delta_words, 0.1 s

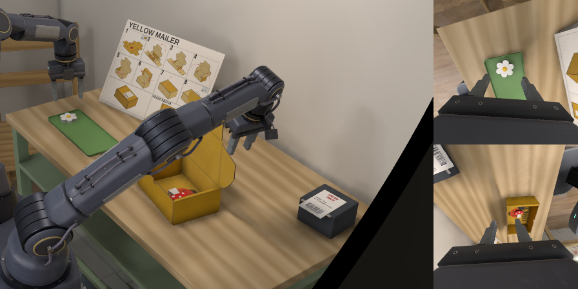R 117 916 1523, -18 94 28, -84 0 -54, 40. L -416 1069 2042, 1 100 0, 93 -1 36, 70. Base. Camera 1161, 3 51 86, 100 -7 0

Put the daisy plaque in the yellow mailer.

R right 0 L left 1 down 17 away 3 tipleft 1 B500500500
